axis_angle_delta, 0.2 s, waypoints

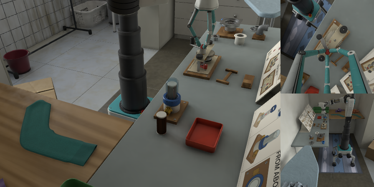R 436 -148 934, 0 0 -100, 99 11 0, 17, tips 0 -13 199, 12 8 199, -14 8 199. Base. Camera 694 -1132 1377, -41 72 -56, 88 47 -5

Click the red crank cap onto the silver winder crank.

position: 0.0 0.0 2.4; gripper: 3.0; thumb: 0.0 -1.0 0.0; index: 0.8 0.4 0.0; middle: -0.8 0.4 0.0
base: 0.0 0.0 0.0
